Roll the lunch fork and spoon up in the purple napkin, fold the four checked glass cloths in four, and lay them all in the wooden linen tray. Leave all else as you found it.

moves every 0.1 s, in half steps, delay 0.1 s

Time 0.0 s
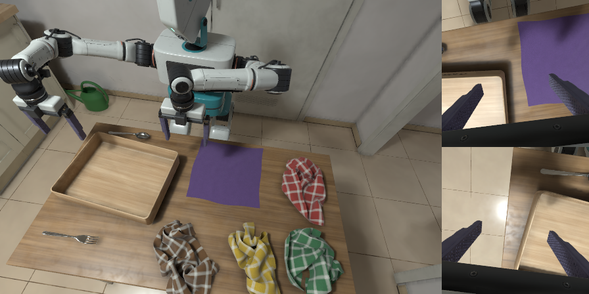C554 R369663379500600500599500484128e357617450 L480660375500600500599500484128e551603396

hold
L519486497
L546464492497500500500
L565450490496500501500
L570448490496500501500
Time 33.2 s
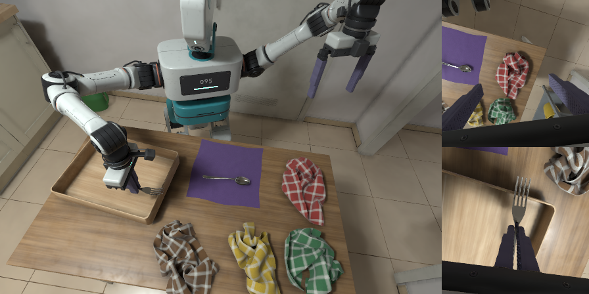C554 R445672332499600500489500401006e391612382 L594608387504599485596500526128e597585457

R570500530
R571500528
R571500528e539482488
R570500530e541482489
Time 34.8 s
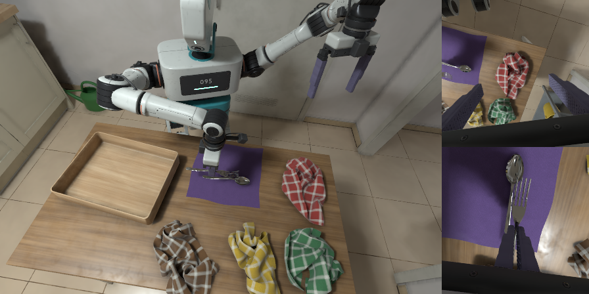C554 R508678354499600500487500401006e438607373 L594608387504599485596500526128e597585457

R551540507
R538544504
R521530503
hold
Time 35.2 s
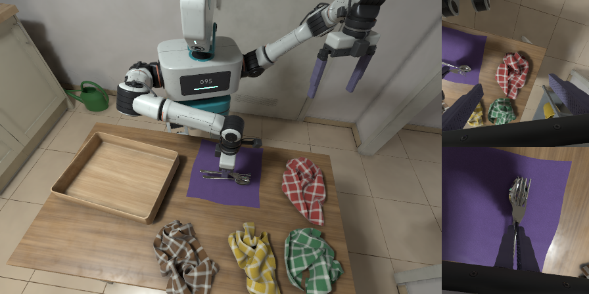C554 R518687355499600501486501401006e447611372 L594608387504599485596500526128e597585457

hold
R499498498499500498500
hold
R500500500
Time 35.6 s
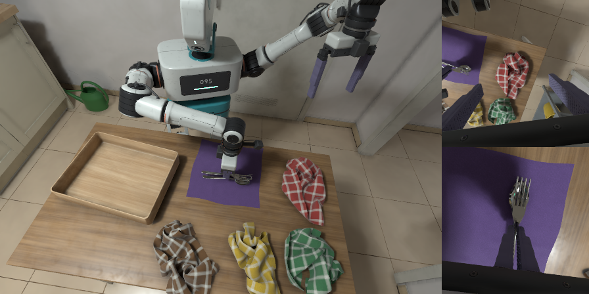C554 R519687355500600500486500401006e446611372 L594608387504599485596500526128e597585457

hold
R500504500
R500510500
R500512500
R500510500
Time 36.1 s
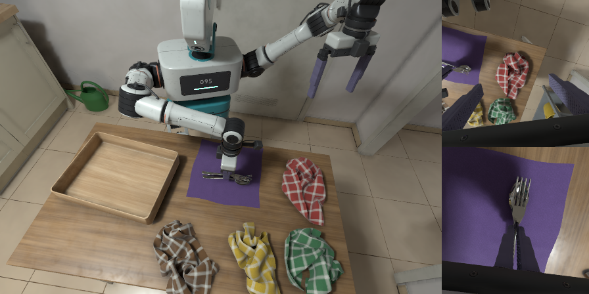C554 R519689355500600500486500401006e446612372 L594608387504599485596500526128e597585457

hold
R500502503
hold
R500500500
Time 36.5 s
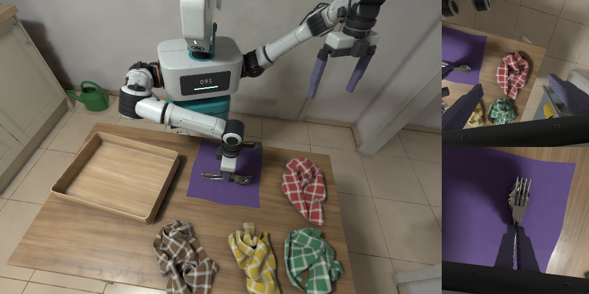C554 R519690356500600500486500401006e446612372 L594608387504599485596500526128e597585457

hold
R500502500
R500504500
R500506500
R500506500
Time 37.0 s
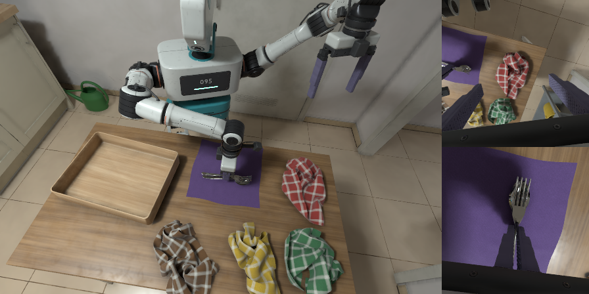C554 R519690355500600500486500401006e446612372 L594608387504599485596500526128e597585457

R500506500
R500504500
R500504500
R500506500
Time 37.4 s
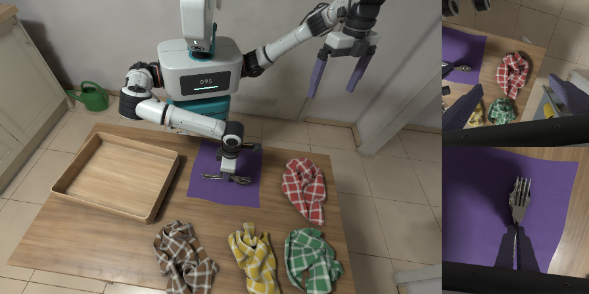C554 R519692355500600500486500401006e446613371 L594608387504599485596500526128e597585457

R500506500
R502504499
R502504499
R500506500
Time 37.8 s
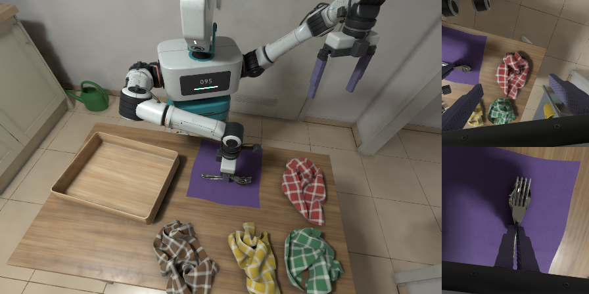C554 R519693355500600500486500401006e446614371 L594608387504599485596500526128e597585457

R500508500
R500500500
hold
hold
